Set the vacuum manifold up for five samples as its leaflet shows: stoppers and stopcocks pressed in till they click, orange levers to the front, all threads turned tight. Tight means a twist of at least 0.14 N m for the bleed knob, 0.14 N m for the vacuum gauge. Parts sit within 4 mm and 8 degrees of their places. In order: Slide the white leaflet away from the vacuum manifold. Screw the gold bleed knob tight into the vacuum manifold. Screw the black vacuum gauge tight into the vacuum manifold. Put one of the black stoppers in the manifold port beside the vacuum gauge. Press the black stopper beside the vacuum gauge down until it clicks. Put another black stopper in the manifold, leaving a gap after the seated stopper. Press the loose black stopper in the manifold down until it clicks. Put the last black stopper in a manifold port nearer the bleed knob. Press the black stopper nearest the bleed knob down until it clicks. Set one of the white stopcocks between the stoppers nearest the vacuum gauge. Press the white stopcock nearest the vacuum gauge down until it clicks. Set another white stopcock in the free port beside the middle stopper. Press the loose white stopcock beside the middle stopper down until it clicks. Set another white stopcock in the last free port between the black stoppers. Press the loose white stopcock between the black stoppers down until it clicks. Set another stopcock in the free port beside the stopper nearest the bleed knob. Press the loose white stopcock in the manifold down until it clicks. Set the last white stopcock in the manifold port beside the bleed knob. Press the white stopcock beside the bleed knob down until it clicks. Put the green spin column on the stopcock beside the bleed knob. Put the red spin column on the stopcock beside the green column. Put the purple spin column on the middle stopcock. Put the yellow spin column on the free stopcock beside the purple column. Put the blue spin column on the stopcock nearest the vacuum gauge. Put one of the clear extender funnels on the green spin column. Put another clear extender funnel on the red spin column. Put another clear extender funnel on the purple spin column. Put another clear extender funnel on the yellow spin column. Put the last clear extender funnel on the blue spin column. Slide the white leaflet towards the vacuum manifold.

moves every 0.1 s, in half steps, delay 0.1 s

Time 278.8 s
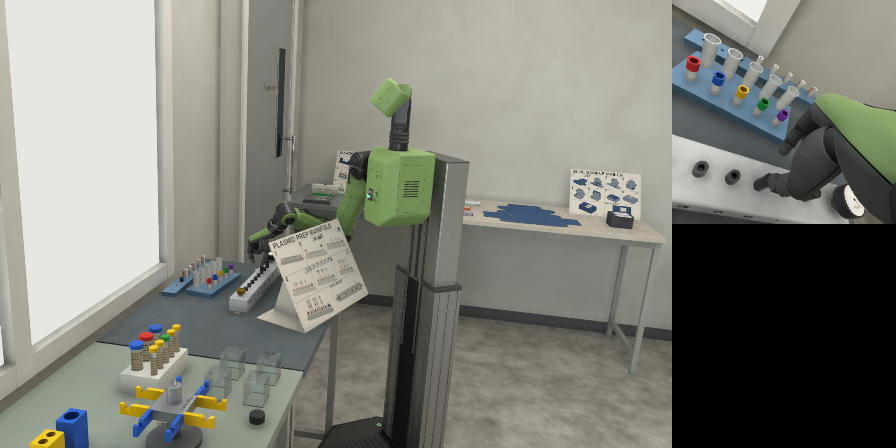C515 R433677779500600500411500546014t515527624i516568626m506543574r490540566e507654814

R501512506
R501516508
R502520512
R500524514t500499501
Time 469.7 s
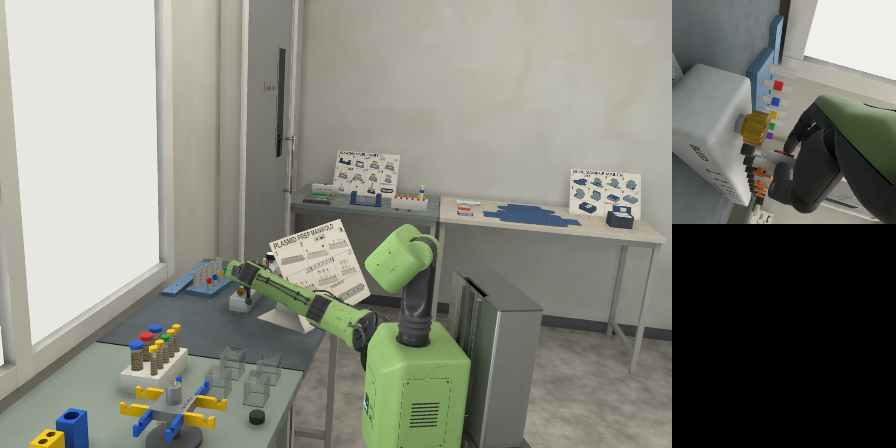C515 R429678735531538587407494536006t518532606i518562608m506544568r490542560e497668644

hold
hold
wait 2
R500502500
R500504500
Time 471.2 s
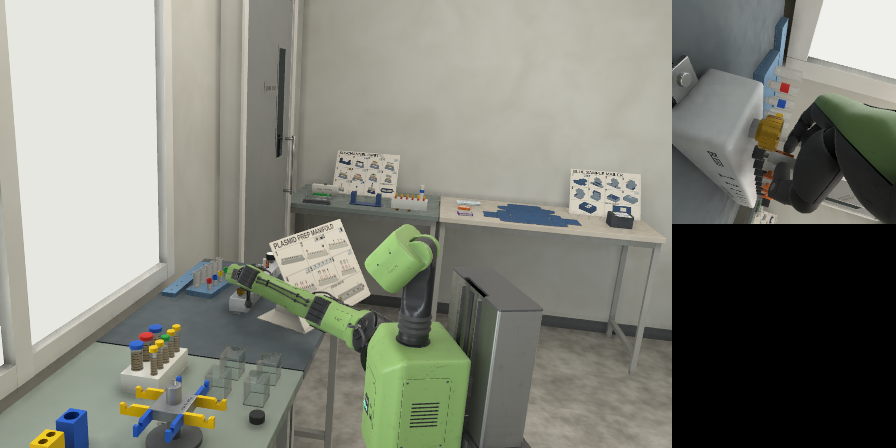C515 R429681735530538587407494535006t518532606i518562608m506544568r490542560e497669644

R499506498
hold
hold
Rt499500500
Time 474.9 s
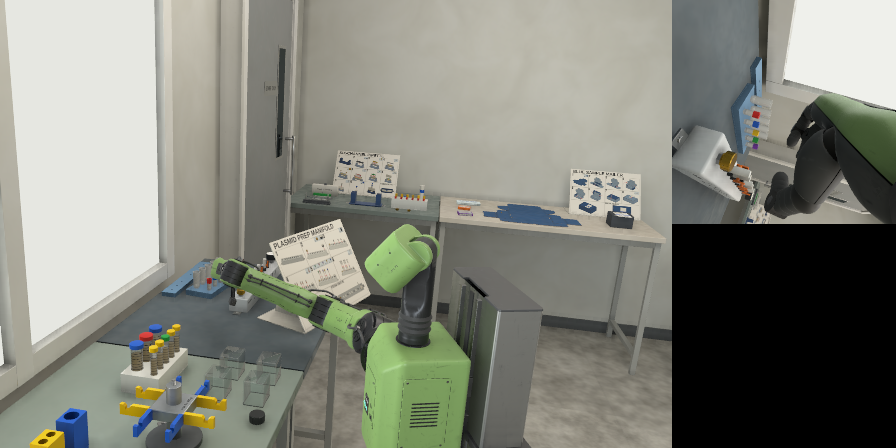C515 R423665703533538587408494538021t517521606i517573608m506543574r490540565e499668645

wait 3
R500498500
R500492500e499494498
R500482500e500484500
R500472500e500472500
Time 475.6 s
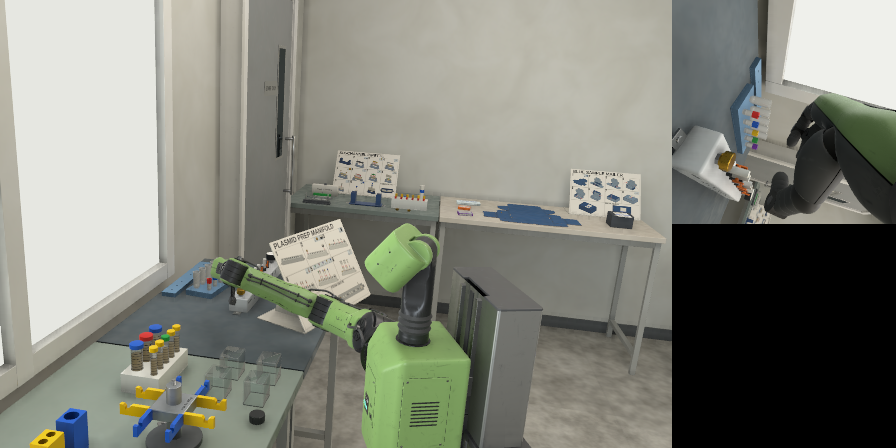C515 R423664703533538587408494538021t517521606i517573608m506543574r490540565e499667645

R500464500e500464500
R500456500e500460500
R500450500e497458499
R499448498e497458499
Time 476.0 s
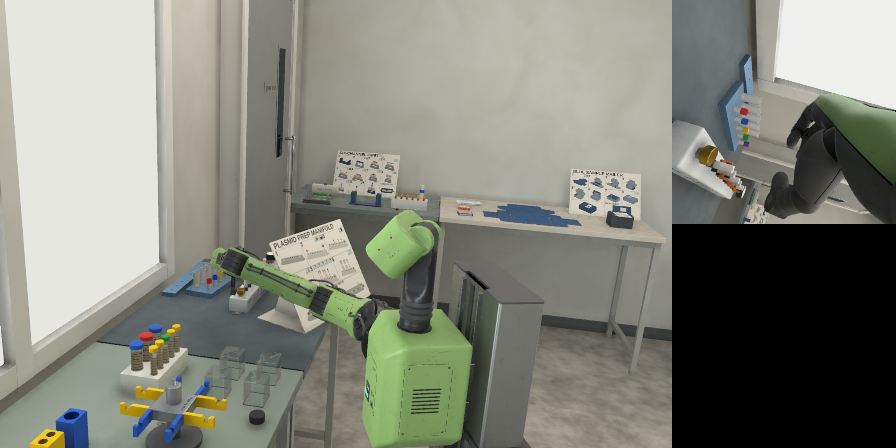C515 R423654704533538587408494538021t517521606i517573608m506543574r490540565e499659645

R499454498e497458499
R500460500e500460500
R500460500e500460500
R500462500e500460500
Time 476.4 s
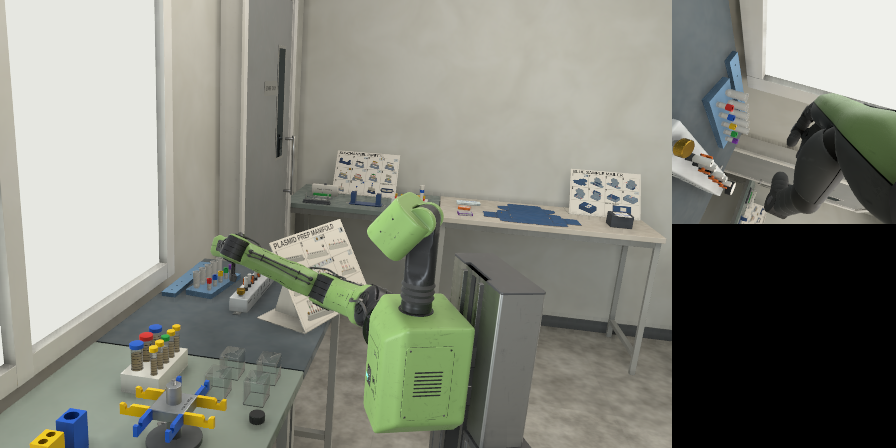C515 R423645704533538587408494538021t517521606i517573608m506543574r490540565e498650645

R499458498e500458500
R499456498e500458500
R500458500e500458500
R500458500e500458500
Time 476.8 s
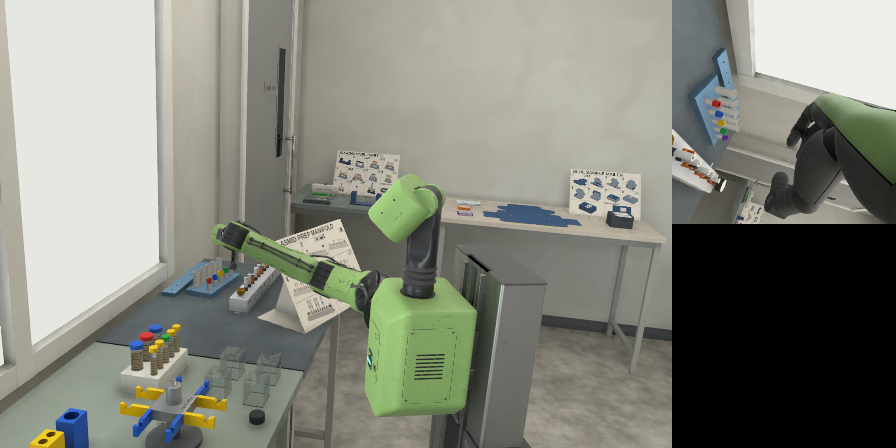C515 R423636703533538587408494538021t517521606i517573608m506543574r490540565e498641645

R500458500e500458500
R499456498e500458500
R499458498e500458500
R500458500e500458500
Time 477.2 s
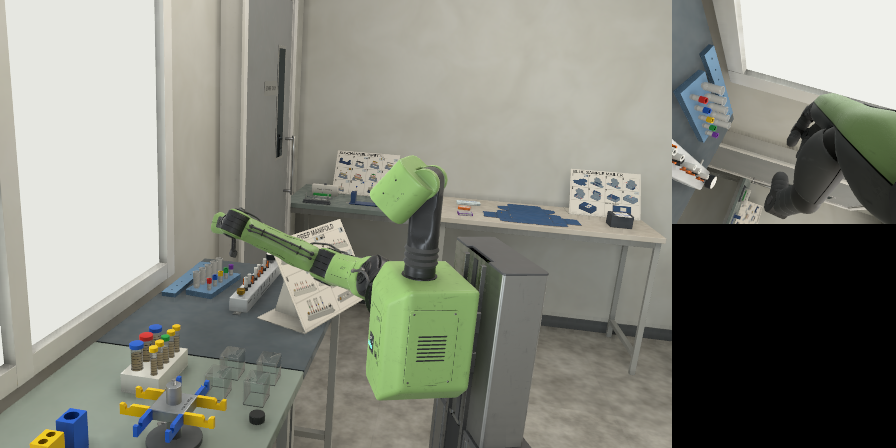C515 R423627703533538587408494538021t517521606i517573608m506543574r490540565e498632645

R500456500e500458500
R500458500e500458500
R499460498e500458500
R499456498e500458500
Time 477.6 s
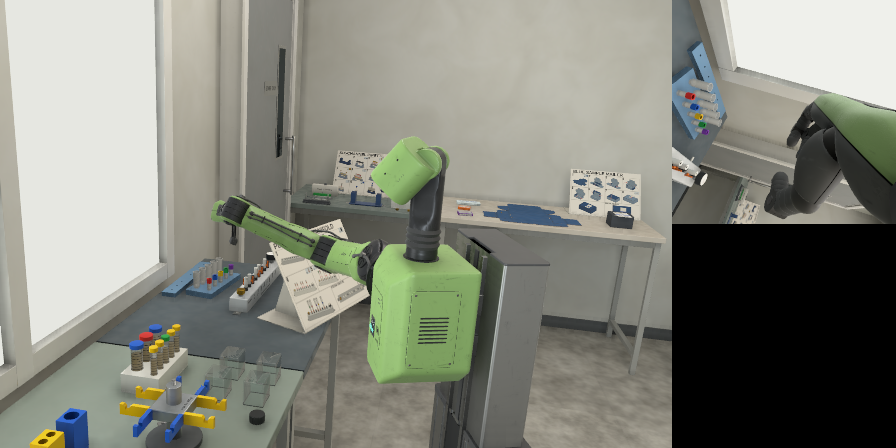C515 R423618704533538587408494538021t517521606i517573608m506543574r490540565e498622645

R500456500e500458500
R500458500e500458500
R500458500e500458500
R499458498e500458500
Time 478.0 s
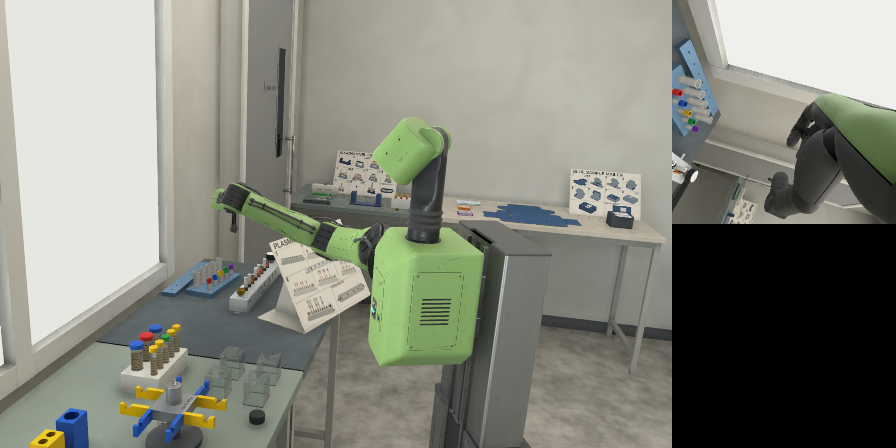C515 R423609704533538587408494538021t517521606i517573608m506543574r490540565e498613645

R499456498e500458500
R500458500e500458500
R500464500e502460499
R500474500e503466501
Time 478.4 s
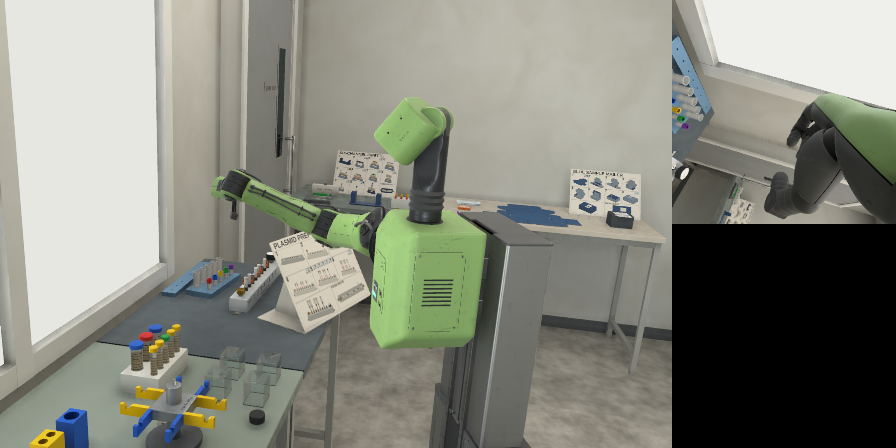C515 R423600704533538587408494538021t517521606i517573608m506543574r490540565e499604645

R499484498e503478501
hold
R500498500
R500498500
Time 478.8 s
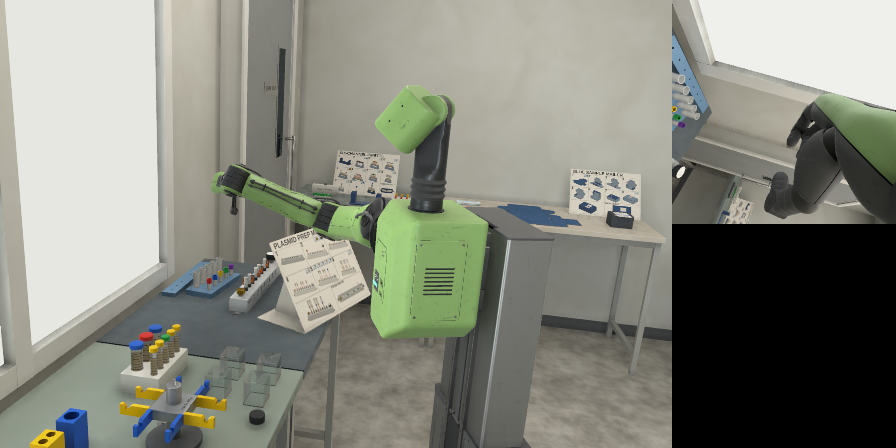C515 R423598703533538587408494538021t517521606i517573608m506543574r490540565e499601645

hold
hold
R483504466489500509500
R465512432476498520500
R455518415470498522500
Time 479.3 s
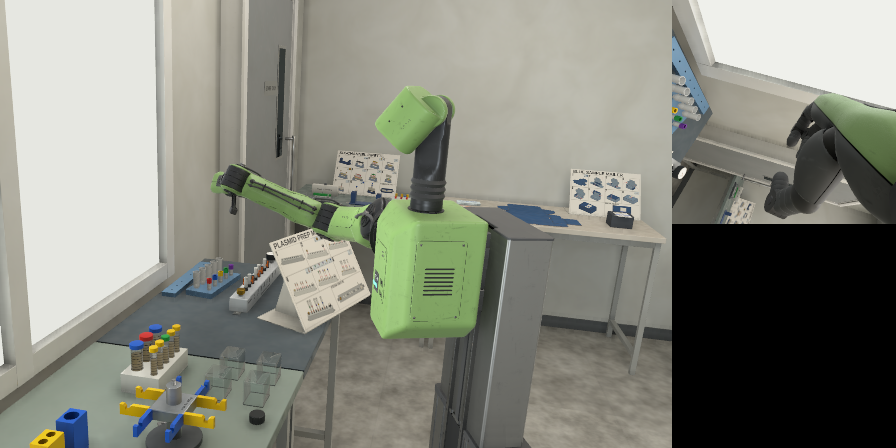C515 R421599699531544584408491538021t517521606i517573608m506543574r490540565e495605642

R455516415470500520500
R458516416467500519500
R459514418467502519500
R458516416466502517500
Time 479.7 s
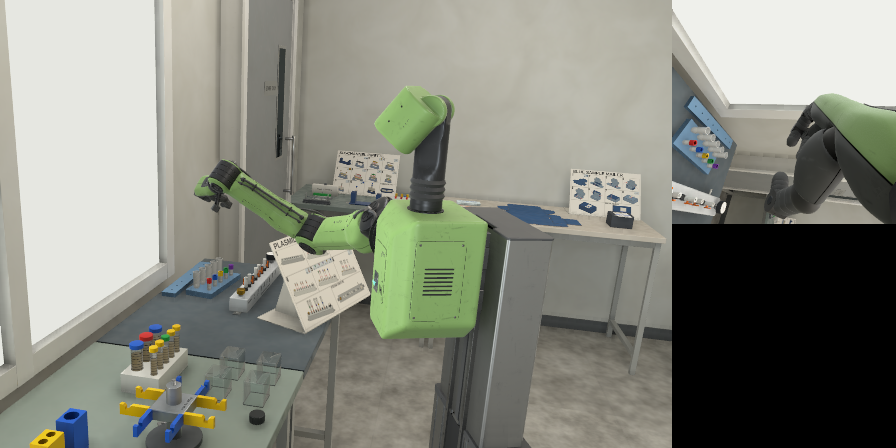C515 R411604680522566571409487540021t517521606i517573608m506543574r490540565e484611634

R456514417468502517500
R454514417467504515500
R454514417464504514500
R454512417464506514500
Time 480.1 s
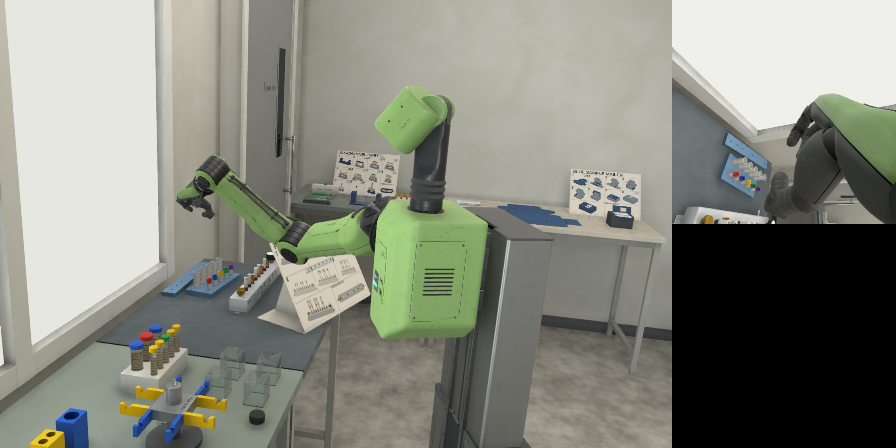C515 R401608662514584552412486546021t517521606i517573608m506543574r490540565e473613624

R454512417466506513500
R454512417466508511500
R453512416465510509500
R453512416467510508500
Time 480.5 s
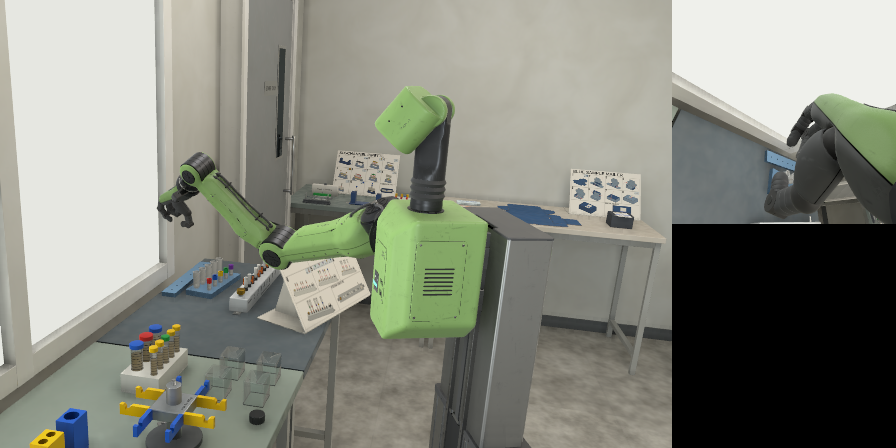C515 R391611643508596528416491553021t517521606i517573608m506543574r490540565e464612612

R452514416466512507500
R452514416466514507500
R456512421469514505500
R473508451481510502500
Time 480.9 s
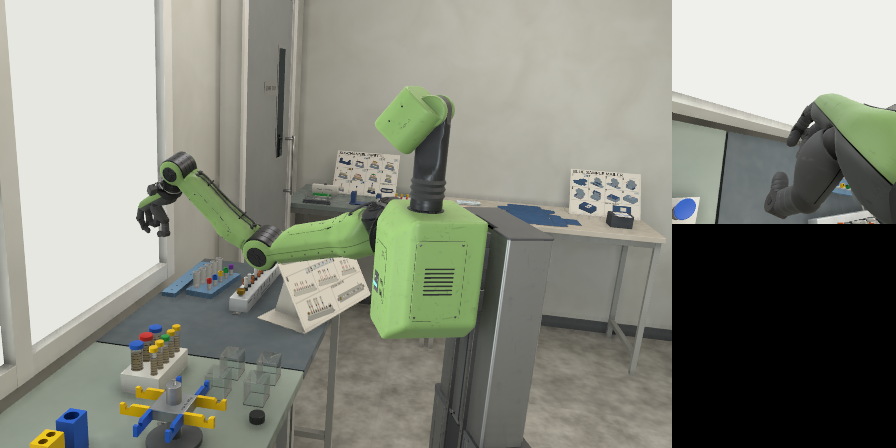C515 R381615625505600503422502562021t517521606i517573608m506543574r490540565e456609601

hold
hold
R501498502
hold
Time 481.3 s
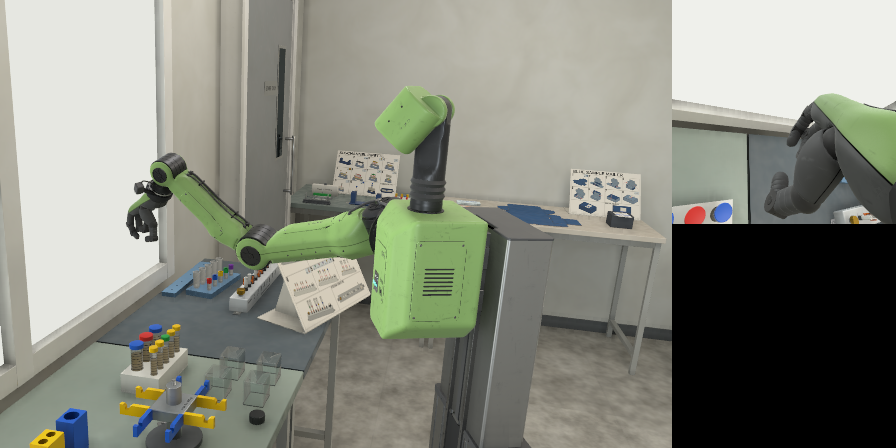C515 R379615620504600496423505564021t517521606i517573608m506543574r490540565e455608600

hold
R499500498
R498500501500500500500
R498500501
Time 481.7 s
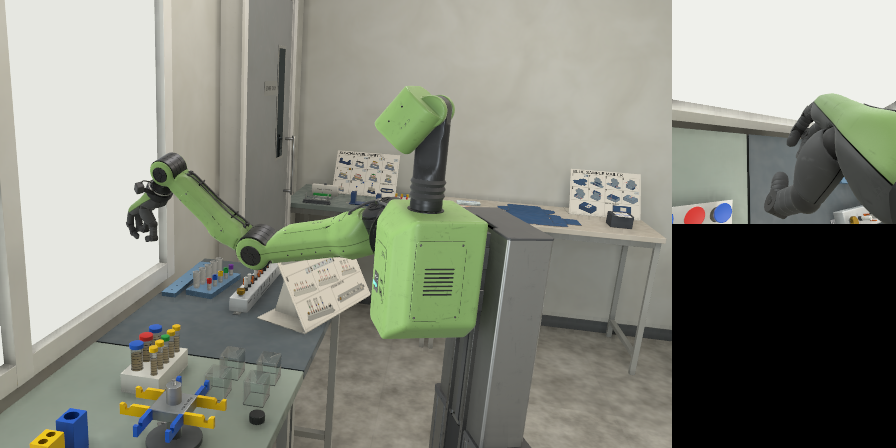C515 R378615620504600497423505564021t517521606i517573608m506543574r490540565e455608600

hold
hold
B499500502
B496500507
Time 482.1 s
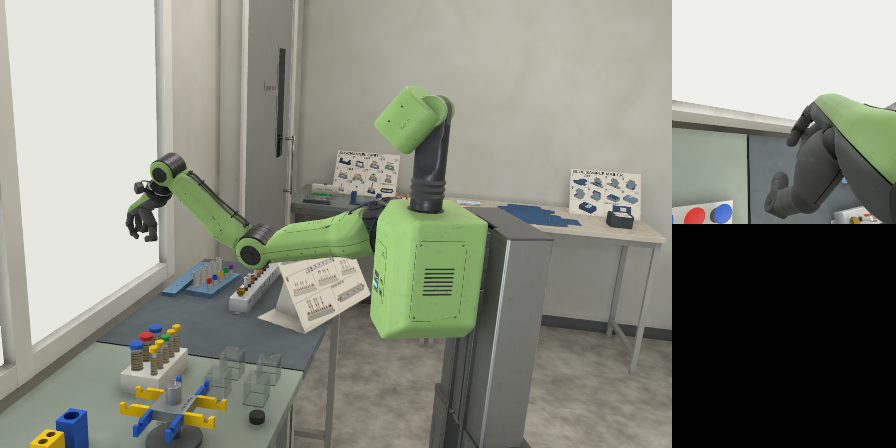C515 R378615620504600496423505564021t517521606i517573608m506543574r490540565e455608600

B492500515
B487500524
R503498497 B482499532
B478499540
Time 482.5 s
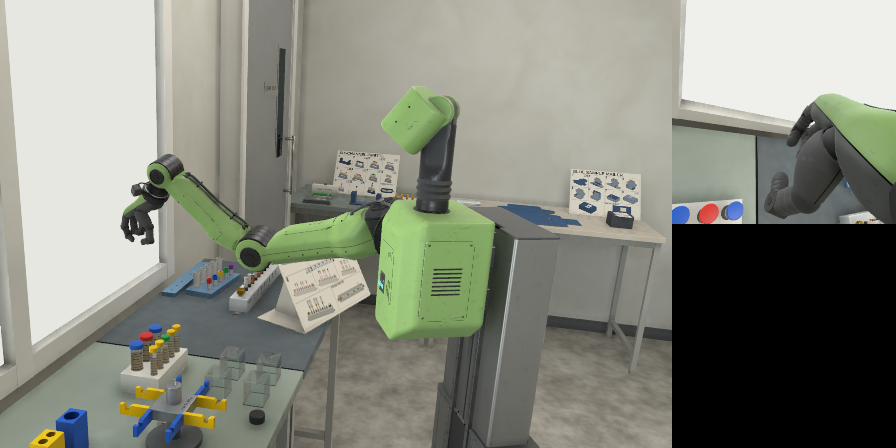C515 R377615607504600497418505557021t517521606i517573608m506543574r490540565e456608594

R503498497 B474499546
B470499551
B467498558
R502498500 B464498565
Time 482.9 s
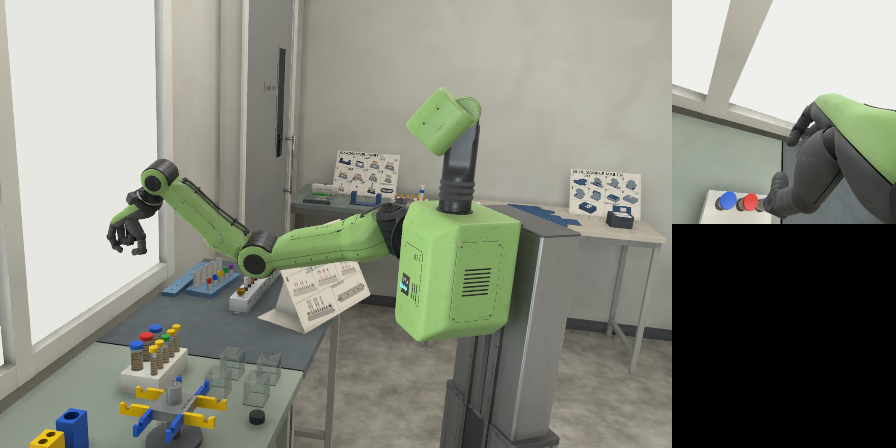C515 R379615585505600497411505546021t517521606i517573608m506543574r490540565e459608581

R499498496 B461497570
B459497573
B457497576
R502500500500500500500 B456497578
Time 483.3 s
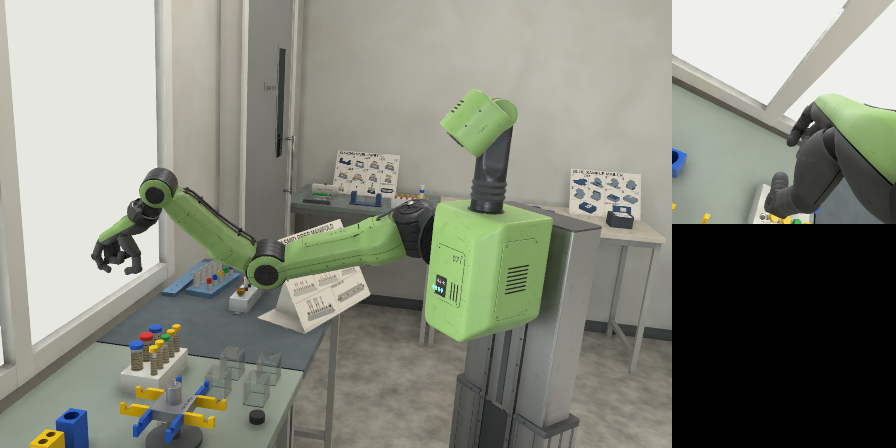C515 R388615549505600498403505525021t517521606i517573608m506543574r490540565e467608564

B454496582
B453496583
B453496583
B453496582
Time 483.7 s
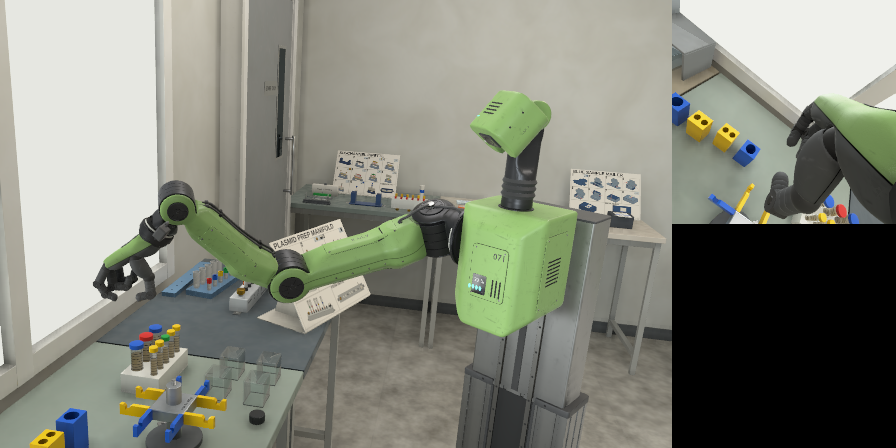C515 R408615513506600500400506500021t517521606i517573608m506543574r490540565e480608547

B454496582
B455496579
B457496576
R498500499 B458497573
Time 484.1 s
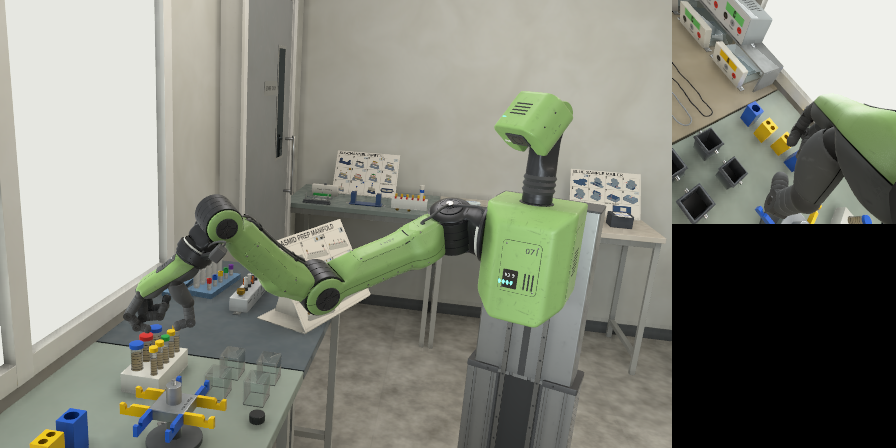C515 R435615484505600501403506476021t517521606i517573608m506543574r490540565e497608534

B461497568
B463497565
B466497560
R498500499 B470498553
